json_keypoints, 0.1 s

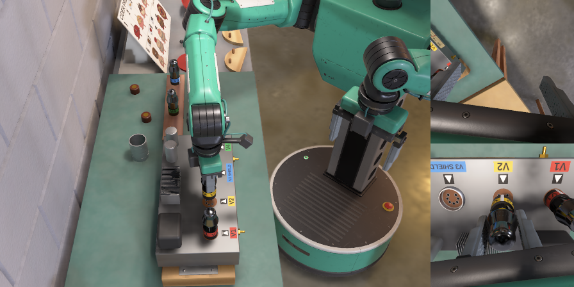R 721 -74 196, 0 0 -100, 59 80 0, 38. L 590 221 422, 0 0 -100, 0 100 0, 110. Base. Camera 1235 416 1094, -51 -46 -73, -67 74 -1
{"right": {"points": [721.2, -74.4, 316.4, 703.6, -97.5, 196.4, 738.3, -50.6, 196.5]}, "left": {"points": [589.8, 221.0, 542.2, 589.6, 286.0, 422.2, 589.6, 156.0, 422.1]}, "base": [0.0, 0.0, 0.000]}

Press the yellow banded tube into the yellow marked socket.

{"right": {"points": [722.6, -73.6, 306.5, 707.0, -93.3, 186.6, 736.1, -54.5, 186.3]}, "left": {"points": [589.8, 220.8, 542.1, 589.7, 285.9, 422.2, 589.7, 155.9, 422.1]}, "base": [0.0, -0.1, 0.000]}
